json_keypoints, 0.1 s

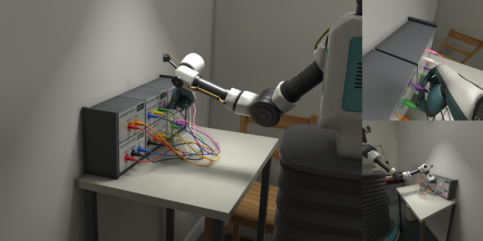R 587 -494 143, 46 15 -88, -8 -98 -21, 5, tips 18 33 107, 18 60 109, 7 45 62, -11 43 56, -22 42 51. Base. Camera 103 1074 621, 26 -92 -30, -96 -28 2
{"arm": {"points": [531.5, -511.3, 248.3, 587.9, -481.8, 145.8, 585.8, -505.8, 140.7], "thumb": [17.8, 32.5, 106.7], "index": [18.4, 59.5, 108.6], "middle": [6.8, 44.7, 62.5], "ring": [-10.5, 43.1, 56.1], "little": [-21.7, 41.7, 51.0]}, "base": [0.0, 0.0, 0.000]}

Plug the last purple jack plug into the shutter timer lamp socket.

{"arm": {"points": [512.5, -511.2, 245.2, 568.5, -483.9, 142.2, 566.9, -503.4, 138.1], "thumb": [17.8, 38.1, 106.4], "index": [19.3, 53.4, 107.6], "middle": [5.8, 43.7, 74.5], "ring": [-9.5, 40.1, 66.1], "little": [-20.7, 38.7, 60.0]}, "base": [-0.2, 0.0, -0.001]}
